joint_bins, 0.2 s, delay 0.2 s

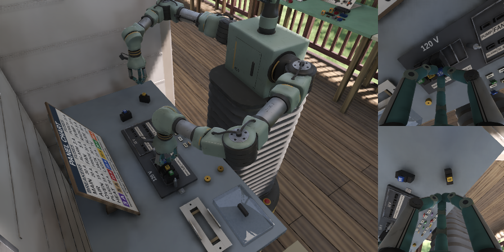R joints 104 68 -110 107 -117 98 4, 440 -402 159, 0 0 -100, -100 -7 0, 0, tips 0 -6 146, 7 5 147, -6 6 147. L joints 84 26 -96 96 -125 90 -42, 518 78 90, 6 -10 -99, 7 -99 10, 13, tips 0 12 145, 13 -8 146, -14 -8 146. Torso joints 386. Base. Camera 726 704 901, -33 -64 -69, -89 46 -1

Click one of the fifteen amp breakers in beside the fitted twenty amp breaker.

128 128 128 128 128 128 128 0 128 128 128 128 128 128 128 128 128 128 126 125 127 127 130 129 0 128 128 128 128 128 128 128 128 128 128 128 128 128
